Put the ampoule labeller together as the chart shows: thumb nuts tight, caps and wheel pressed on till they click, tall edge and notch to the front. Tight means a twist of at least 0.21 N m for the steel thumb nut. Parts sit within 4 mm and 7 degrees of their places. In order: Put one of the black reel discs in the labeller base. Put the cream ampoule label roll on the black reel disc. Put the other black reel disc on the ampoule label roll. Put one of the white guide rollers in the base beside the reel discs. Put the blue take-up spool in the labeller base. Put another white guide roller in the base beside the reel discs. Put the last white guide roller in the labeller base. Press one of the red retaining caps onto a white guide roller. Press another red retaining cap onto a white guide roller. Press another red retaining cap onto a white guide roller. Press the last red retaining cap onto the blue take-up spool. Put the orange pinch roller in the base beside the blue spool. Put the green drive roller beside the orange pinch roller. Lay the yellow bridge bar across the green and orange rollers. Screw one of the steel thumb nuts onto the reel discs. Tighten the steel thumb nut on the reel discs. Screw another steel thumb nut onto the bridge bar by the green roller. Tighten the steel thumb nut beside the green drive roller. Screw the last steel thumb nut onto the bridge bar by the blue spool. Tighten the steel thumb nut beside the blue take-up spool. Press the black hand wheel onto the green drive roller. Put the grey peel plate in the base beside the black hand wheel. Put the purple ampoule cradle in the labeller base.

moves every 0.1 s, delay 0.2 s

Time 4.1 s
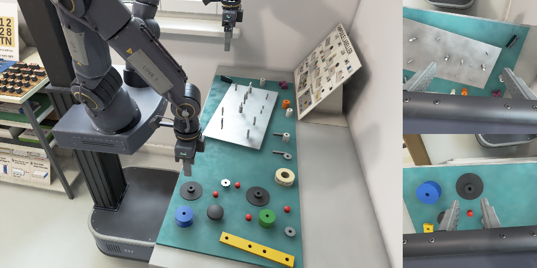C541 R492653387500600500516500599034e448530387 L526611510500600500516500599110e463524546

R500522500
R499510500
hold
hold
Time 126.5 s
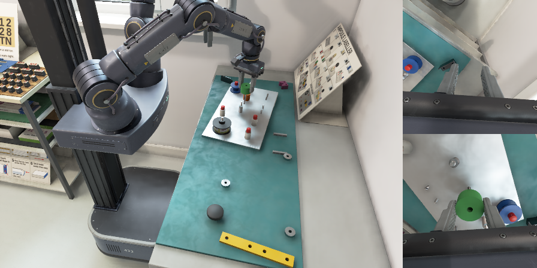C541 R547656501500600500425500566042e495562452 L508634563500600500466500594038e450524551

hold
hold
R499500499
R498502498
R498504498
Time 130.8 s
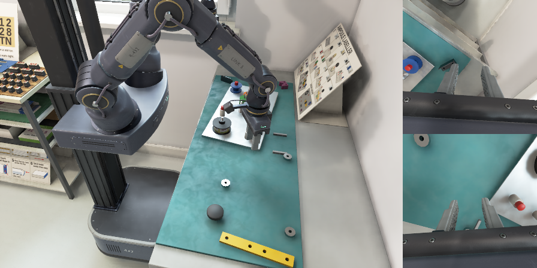C541 R541656415500600501480500598038e484544407 L508634563500600500466500594038e450524551

R495504435499516500500
R495505434500516500500
R496505434500515500500
R496506436500514500500
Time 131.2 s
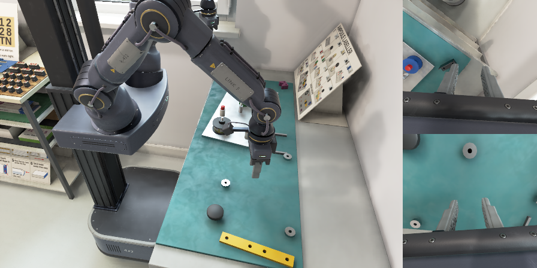C541 R539657387500600500504500600038e482545396 L508634563500600500466500594038e450524551

R495508436500513500500
R495510436500512500500
R495513441499510500500
R496516449499508500500
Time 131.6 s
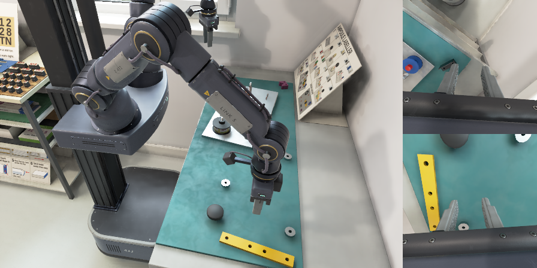C541 R537660359500600501525499597038e481552384 L508634563500600500466500594038e450524551

R497516466500506499500
R498514481500504499500
R499508492
hold
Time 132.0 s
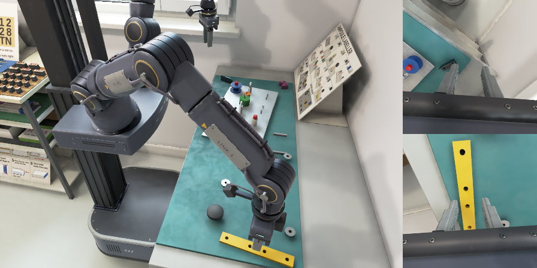C541 R536667340500600501535499594038e482562375 L508634563500600500466500594038e450524551

hold
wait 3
R500499501
R500499502
hold
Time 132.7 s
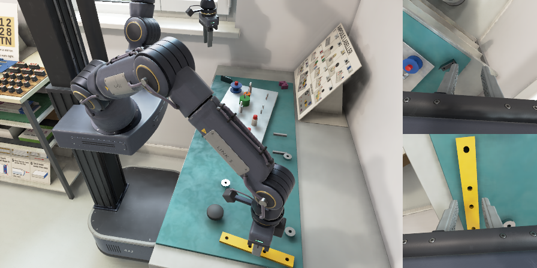C541 R536669339500600500536500593038e483564374 L508634563500600500466500594038e450524551

hold
hold
R498508500
R497516500
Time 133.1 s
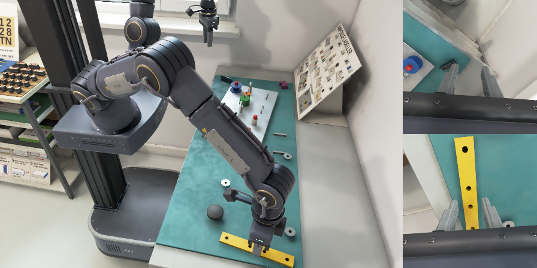C541 R536669340500600500536500593038e483564374 L508634563500600500466500594038e450524551

R497518501
R499514501
R499507501
hold
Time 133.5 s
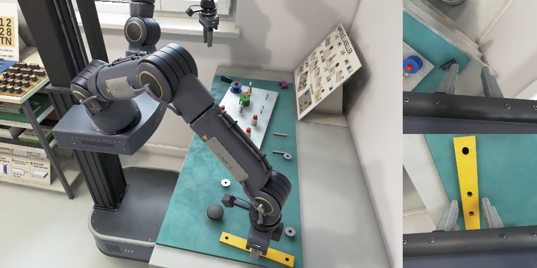C541 R536675340500600500536500593038e484567373 L508634563500600500466500594038e450524551

hold
R499499500500500500461
hold
hold
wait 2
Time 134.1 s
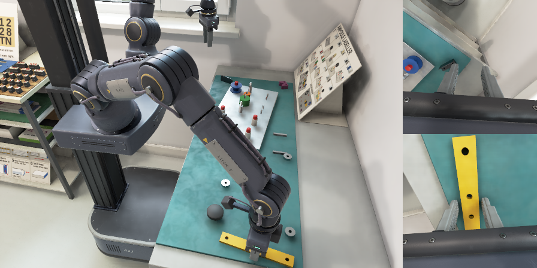C541 R535676340500600500536500593038e484568373 L508634563500600500466500594038e450524551

hold
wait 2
R500488505500499500500
R501476512500497500500
R502469531500493500500
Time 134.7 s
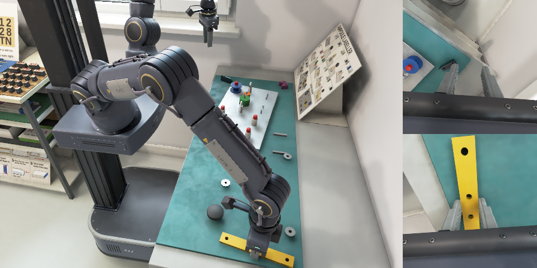C541 R535676340500600500536500593027e485568373 L508634563500600500466500594038e450524551

R502471550500489500500
R504475563500486500500
R504481567500484500500
R504486567500483501500
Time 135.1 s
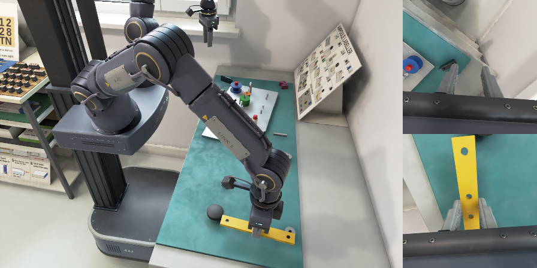C541 R537665352500600500527500596027e482557379 L508634563500600500466500594038e450524551

R504488567500482501500
R504489568500480500500
R504491569500479500500
R504492569501478500500
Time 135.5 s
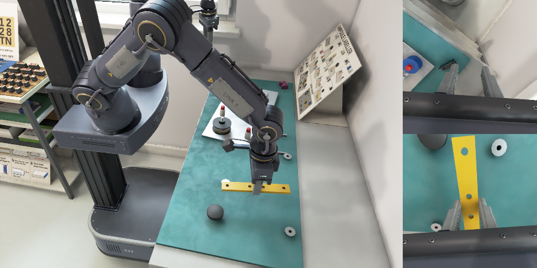C541 R539659380500600500502500600027e482548391 L508634563500600500466500594038e450524551

R504493569501478500500
R504494568500478500500
R503495567500477500500
R504495567501477500500
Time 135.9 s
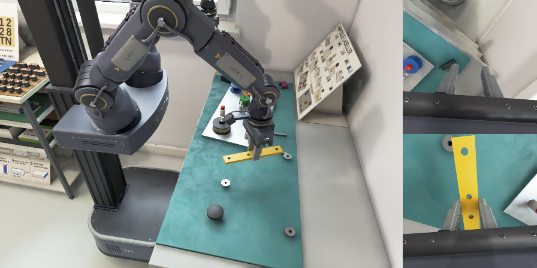C541 R541656410500600500470500596027e483544402 L508634563500600500466500594038e450524551

R504495569501477500500
R504497569500478499500
R503498568500479499500
R504498569501480500500
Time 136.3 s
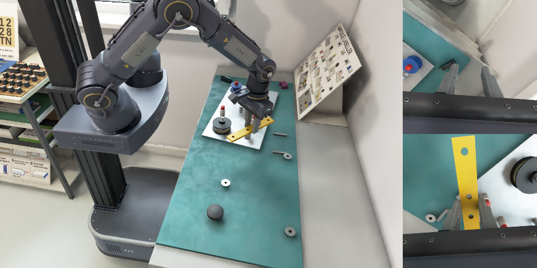C541 R543654439500600500440500580027e488545415 L508634563500600500466500594038e450524551

R504498567501481500500
R504499566500482500500
R503500568500483499500
R503502564501486499500
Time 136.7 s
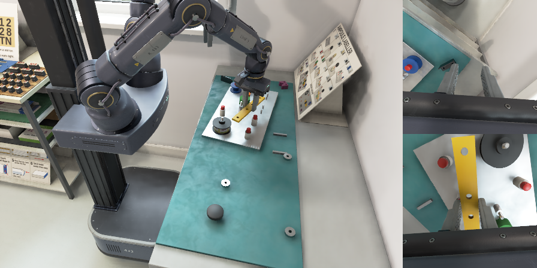C541 R545654468500600500419500559027e493551429 L508634563500600500466500594038e450524551

R503503559501488500500
R502505544500492500500
R501506531500495499500
R500505514501498499500
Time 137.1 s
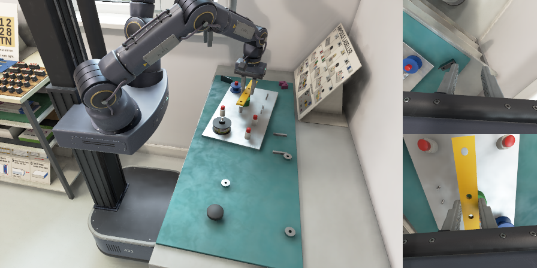C541 R547655496500600500408500540027e496561447 L508634563500600500466500594038e450524551

R500503504
R500501499
hold
hold
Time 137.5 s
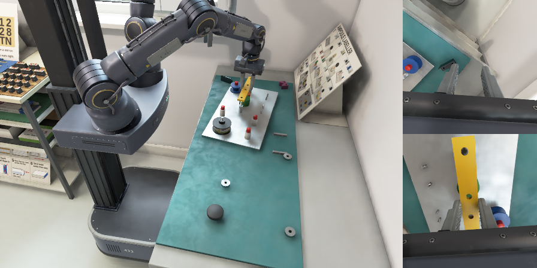C541 R548657504500600500406500535027e497566453 L508634563500600500466500594038e449524551

hold
hold
hold
R498498498
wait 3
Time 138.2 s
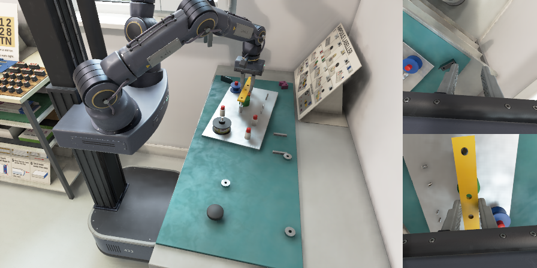C541 R548657504500600500406500535027e497566453 L508634563500600500466500594038e450524551

R500501499
R500503499
R500503499
R499502499
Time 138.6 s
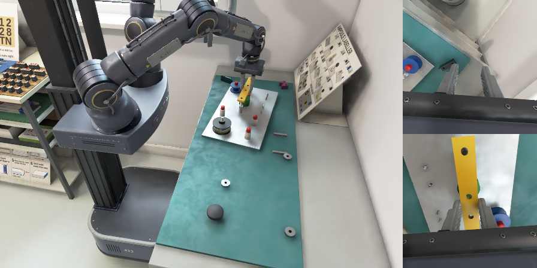C541 R548658504500600500406500535027e497566453 L508634563500600500466500594038e450524551

hold
hold
hold
R499499500
